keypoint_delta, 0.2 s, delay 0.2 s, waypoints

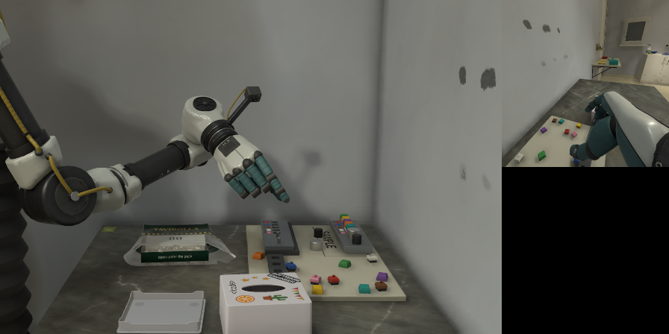R 53 261 1074, 65 74 -14, 3 -21 -98, 47, tips 15 4 125, 15 89 126, 6 44 74, -10 40 66, -21 39 60. Camera 411, 0 19 98, 100 -1 0

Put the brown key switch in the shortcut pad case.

R542508472497499510499509518t500504500i500496500m500499500r500500499l500500499
